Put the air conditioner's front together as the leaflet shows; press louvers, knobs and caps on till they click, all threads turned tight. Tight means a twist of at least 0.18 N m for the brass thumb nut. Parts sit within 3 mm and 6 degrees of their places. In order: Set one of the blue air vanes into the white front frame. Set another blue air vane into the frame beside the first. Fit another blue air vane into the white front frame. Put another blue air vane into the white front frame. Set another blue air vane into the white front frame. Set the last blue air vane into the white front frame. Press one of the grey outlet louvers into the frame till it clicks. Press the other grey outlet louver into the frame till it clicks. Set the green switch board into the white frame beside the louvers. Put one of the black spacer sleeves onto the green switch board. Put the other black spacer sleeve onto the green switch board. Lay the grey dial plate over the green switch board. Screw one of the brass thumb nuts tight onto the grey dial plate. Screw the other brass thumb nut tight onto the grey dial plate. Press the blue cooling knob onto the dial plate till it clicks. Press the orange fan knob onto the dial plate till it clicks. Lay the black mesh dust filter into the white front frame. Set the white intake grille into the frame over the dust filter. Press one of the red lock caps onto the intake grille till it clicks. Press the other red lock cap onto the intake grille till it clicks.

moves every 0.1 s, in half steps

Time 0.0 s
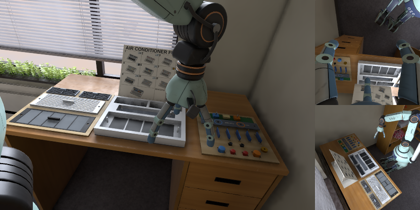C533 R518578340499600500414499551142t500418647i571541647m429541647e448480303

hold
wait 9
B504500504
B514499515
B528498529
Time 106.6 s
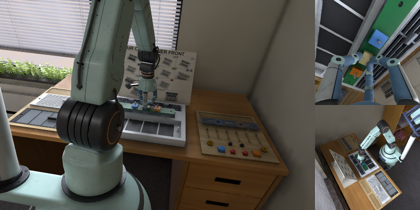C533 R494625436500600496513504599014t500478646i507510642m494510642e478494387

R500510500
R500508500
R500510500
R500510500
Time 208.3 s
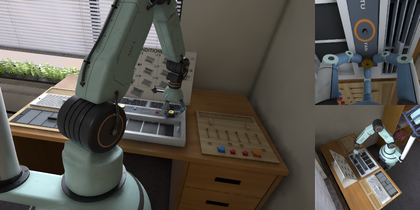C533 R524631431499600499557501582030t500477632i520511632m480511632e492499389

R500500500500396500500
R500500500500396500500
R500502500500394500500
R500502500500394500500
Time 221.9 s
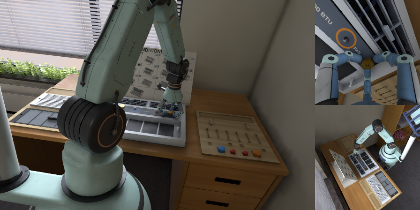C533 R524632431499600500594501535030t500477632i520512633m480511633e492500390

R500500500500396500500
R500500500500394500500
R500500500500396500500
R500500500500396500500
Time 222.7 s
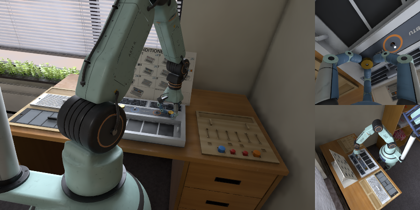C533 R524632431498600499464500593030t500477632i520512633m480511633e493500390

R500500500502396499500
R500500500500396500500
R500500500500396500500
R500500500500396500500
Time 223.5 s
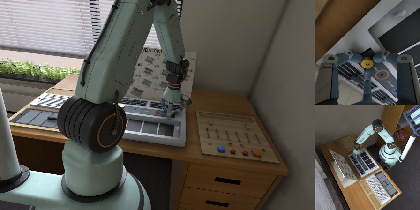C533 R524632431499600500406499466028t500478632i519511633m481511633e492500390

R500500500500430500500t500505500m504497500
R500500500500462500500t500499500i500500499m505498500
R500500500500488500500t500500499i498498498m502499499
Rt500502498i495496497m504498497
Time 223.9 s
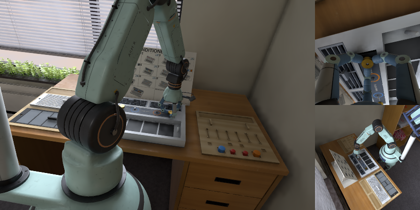C533 R524632431499600499422499437023t500479633i517511633m484509633e492500390

hold
R500500500500504500500i496496498
R500500500500528500500
R501500502500554500500
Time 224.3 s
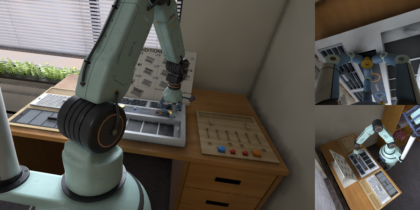C533 R524632431499600499417499444022t500480632i517509633m485509632e492500390

R501500502500578500500
R500500500500596500500
R500500500500602500500m503497498
R500500500498604501500t500503498i495498497m503497497
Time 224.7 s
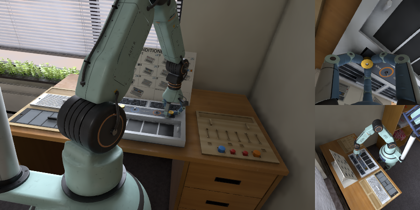C533 R524632431499600500400499508021t500480632i517509633m485509632e492500390

R500500500498604501500i494498497m504496497
R502500499500604500500
R499500498500606500500
R499500498500604500500i495497497
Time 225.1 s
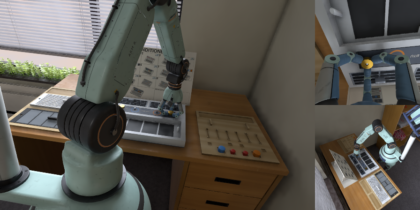C533 R524632432499600500435499576021t500480632i516509632m484509632e492500390

R499500498500604500500
R499500498500604500500
R499500498498604501500
R499500498498606501500
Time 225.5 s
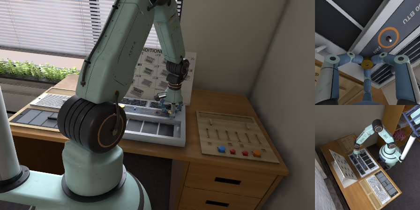C533 R524632432499600500508501600021t500480632i515509632m484509632e492500390

R499500498500604500500
R497500499500604500500
R497500499500606500500
R497500499500604500500
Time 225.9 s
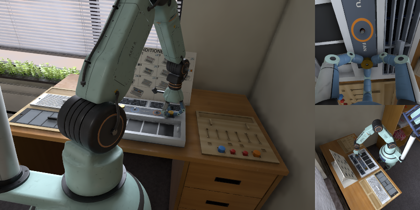C533 R524632431499600500576501565021t500480632i515509632m484509632e493500390

R497498499500604500500
R497500499498604501500
R497500499498604501500t500503499m505495496
R497500499500604500500
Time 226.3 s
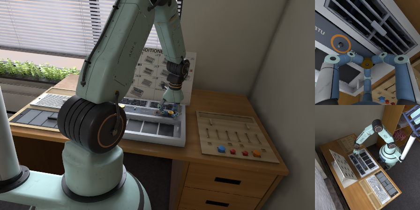C533 R524632431498600499600502492021t500481632i515509632m484509632e493500390

R496500500499604498500
R497500502499604498500
R497500502500604500500
R498498501500604500500
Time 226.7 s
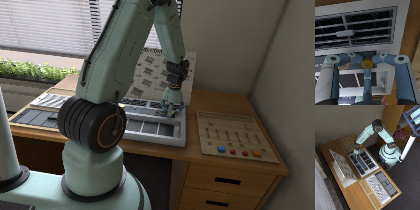C533 R524632431499600500565501424021t500481632i516510632m484509632e493500390

R498500501500604500500
R497500502500602500500
R498500501500604500500
R499500503497602499500t500502499i496498498m503496497
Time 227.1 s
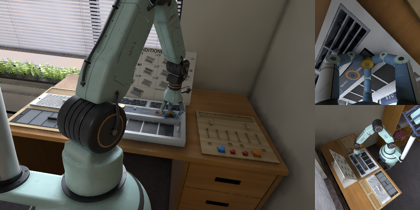C533 R524633431499600500493500400021t500481632i516509632m484509632e493500390

R499498503497578499500t500501499i499499499m501499499
R499500503500546500500t500499500i501501500m499501500
R498500501500508500500t500497500i503502500m497501500
R498500501500474500500t500497500m497501500
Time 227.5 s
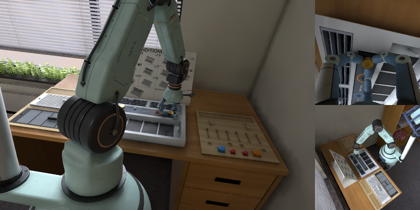C533 R524632431499600499458499409024t500479632i518510633m483511632e492500390

R500500500500436500500
R500500500500410500500
R500500500500398500500
R500500500503396501500i501500500m499500500
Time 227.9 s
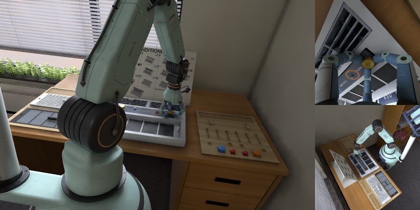C533 R524632431499600499516499401028t500477632i519512633m481511632e492500390

R500500500503394501500
R500500500500394500500t500500501
R500500500500398500500t500500501
R500500500500398500500
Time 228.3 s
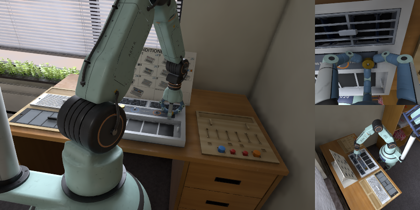C533 R524632431499600500581501442029t500477633i520512633m480511632e492500390

R502500499500396500500
R500500500500394500500
R500500500501396502500
R500500500501396502500
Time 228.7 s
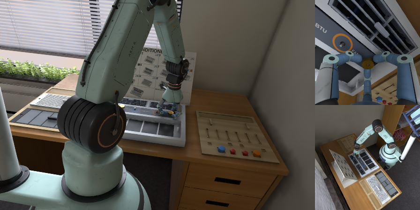C533 R524632431499600499599501517029t500477633i520512633m480511632e492500390

R500500500500396500500
R500500500502394499500
R500500500500396500500
R500500500500396500500
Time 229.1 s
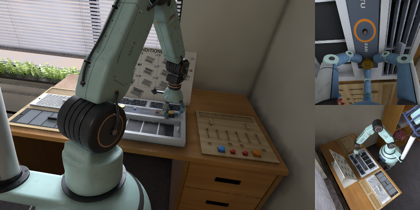C533 R524632431499600499558501582029t500477633i520512633m480511632e492500390

R500500500500396500500
R500500500500396500500
R500500500500394500500
R500500500501396502500
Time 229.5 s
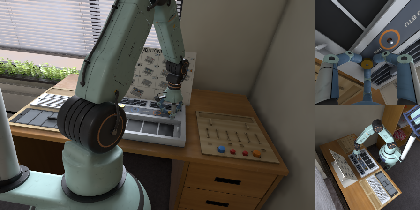C533 R524632431499600499483500598029t500477633i520512633m480511632e492500390

R500500500501396502500
R500500500500396500500
R500500500502398499500
R500500500502398499500
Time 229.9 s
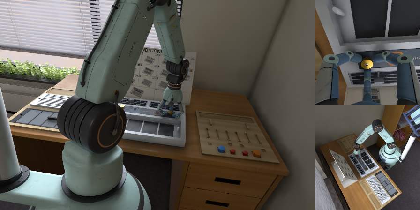C533 R524632431499600500419499558029t500477633i520512633m480511632e492500390

R500500500500396500500
R500500500500396500500
R500500500500396500500
R500500500500400500500t500505500i496497500m504498500
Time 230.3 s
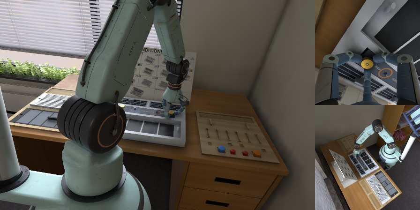C533 R524632431499600499401499483029t500477633i520512633m480511632e492500390

R500500500500414500500
R500500500502430499500t500505500i495497500m504498500
R500500500502462499500t500499499i500500499m504498500
R500500500500486500500t500500498i498498498m501499499
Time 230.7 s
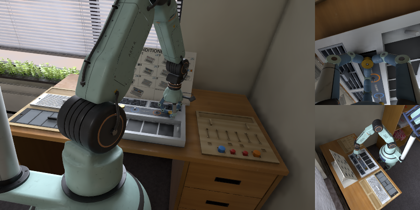C533 R524632431499600500422499438023t500480633i517510633m484509633e492500390

Rt500503498i495497497m504498498
Ri495497497
R500500500500506500500t500504498i495496497m504498497
R498500501500528500500t500505497i492494495m507496495
